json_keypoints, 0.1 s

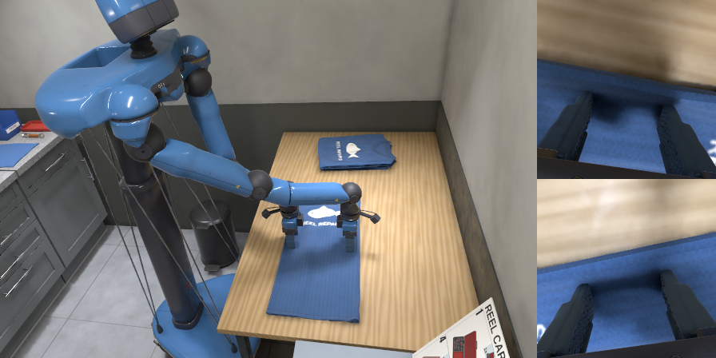R 636 -4 22, 0 0 -100, 0 -100 0, 64. L 424 -4 22, 0 0 -100, 0 100 0, 63. Base. Camera 673 -1120 1096, -22 79 -57, 98 19 -11
{"right": {"points": [636.2, -4.2, 142.2, 636.1, 37.9, 22.2, 635.7, -46.5, 22.2]}, "left": {"points": [424.3, -4.3, 142.4, 424.2, 37.1, 22.3, 424.2, -46.0, 22.4]}, "base": [0.0, 0.0, 0.000]}

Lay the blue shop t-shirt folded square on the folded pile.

{"right": {"points": [637.3, -4.5, 137.8, 637.3, 37.7, 17.8, 636.9, -46.7, 17.8]}, "left": {"points": [424.3, -4.1, 138.0, 424.4, 37.1, 17.9, 424.4, -46.0, 18.1]}, "base": [-0.1, -0.1, 0.000]}
